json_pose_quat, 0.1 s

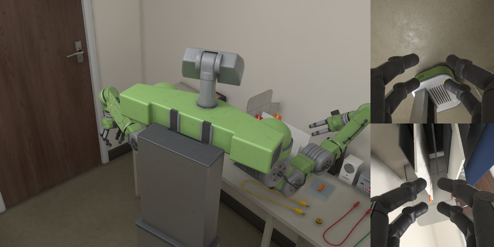R 653 -219 272, 11 73 -67, -92 33 21, 13, tips 18 -14 147, 18 14 146, -18 14 146, -18 -14 147. L 234 621 106, 0 0 -100, 90 -44 0, 33, tips 18 25 147, 18 -25 147, -18 -25 147, -18 25 147. Base. Camera -826 -470 1198, 70 45 -55, 55 -83 2
{"right": {"position": [0.653, -0.219, 0.272], "rotation": [0.267, -0.489, 0.772, 0.307], "gripper": 0.013, "thumb": [0.018, -0.014, 0.147], "index": [0.018, 0.014, 0.146], "middle": [-0.018, 0.014, 0.146], "ring": [-0.018, -0.014, 0.147]}, "left": {"position": [0.234, 0.621, 0.106], "rotation": [0.001, -0.849, -0.529, 0.000], "gripper": 0.033, "thumb": [0.018, 0.025, 0.147], "index": [0.018, -0.025, 0.147], "middle": [-0.018, -0.025, 0.147], "ring": [-0.018, 0.025, 0.147]}, "base": [0.000, 0.000, 0.000]}

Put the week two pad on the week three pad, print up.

{"right": {"position": [0.667, -0.228, 0.246], "rotation": [0.272, -0.521, 0.752, 0.299], "thumb": [0.018, -0.014, 0.146]}, "left": {"position": [0.234, 0.622, 0.106], "gripper": 0.034}}
